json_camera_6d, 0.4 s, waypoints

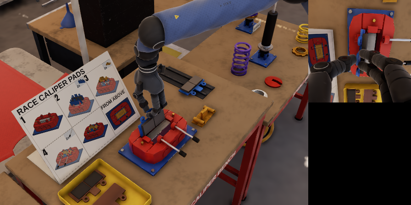R -14 28 1226, 3 74 67, 76 42 -49, 2, tips 0 -17 176, 15 8 177, -15 7 177. Base. Camera 1000, -2 -73 -68
{"arm": {"position": [-0.014, 0.028, 1.226], "rotation": [0.647, -0.526, 0.552, 0.762, 0.418, -0.495], "gripper": 0.002, "thumb": [0.000, -0.017, 0.176], "index": [0.015, 0.008, 0.177], "middle": [-0.015, 0.007, 0.177]}, "base": [0.000, 0.000, 0.000]}

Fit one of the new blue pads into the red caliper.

{"arm": {"position": [-0.004, 0.006, 1.194], "rotation": [0.795, -0.426, 0.432, 0.606, 0.516, -0.605], "gripper": 0.000, "thumb": [0.000, 0.007, 0.164], "index": [0.015, -0.010, 0.168], "middle": [-0.015, -0.015, 0.166]}, "base": [0.000, 0.000, 0.000]}
